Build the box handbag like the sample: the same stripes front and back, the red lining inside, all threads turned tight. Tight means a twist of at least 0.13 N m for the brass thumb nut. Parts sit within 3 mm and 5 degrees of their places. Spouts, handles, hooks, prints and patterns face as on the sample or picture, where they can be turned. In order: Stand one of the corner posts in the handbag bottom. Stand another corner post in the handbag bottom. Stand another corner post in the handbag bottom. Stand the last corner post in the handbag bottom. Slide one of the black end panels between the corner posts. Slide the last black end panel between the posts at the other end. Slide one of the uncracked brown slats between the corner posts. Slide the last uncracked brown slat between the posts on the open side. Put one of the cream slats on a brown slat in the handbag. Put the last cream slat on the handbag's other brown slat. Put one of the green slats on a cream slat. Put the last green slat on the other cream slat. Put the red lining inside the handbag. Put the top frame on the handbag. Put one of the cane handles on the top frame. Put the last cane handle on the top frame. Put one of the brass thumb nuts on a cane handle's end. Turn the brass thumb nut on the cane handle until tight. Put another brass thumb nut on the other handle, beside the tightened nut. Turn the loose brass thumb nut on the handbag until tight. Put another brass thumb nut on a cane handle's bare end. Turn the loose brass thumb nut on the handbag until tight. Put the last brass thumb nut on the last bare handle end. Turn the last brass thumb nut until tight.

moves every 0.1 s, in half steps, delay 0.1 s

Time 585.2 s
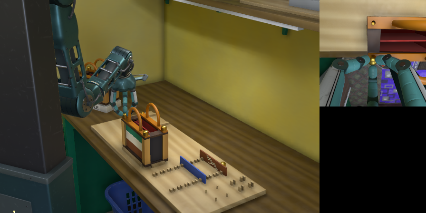C523 R464661614500600499503499400014t500485653i513508653m487507653e435620540

R502492500500394500500
R502498501500382500500
R501504504502380500500
R501508504502398500500t500499500
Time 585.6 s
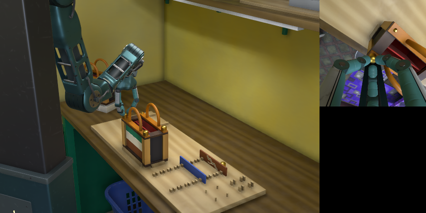C523 R464660614501600500576499435012t500486653i513507653m488507653e442617549

R500510502500480500500
R500512500498566500500
R500510498500610500500m500500499
R500508498500620500500
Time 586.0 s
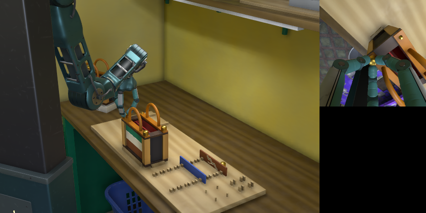C523 R464661614500600500558499419013t500485652i513507653m487507653e440618546

R500504498500622500500
R498498500502606500500
R498494500502524500500t500501500
R500490498502436500500
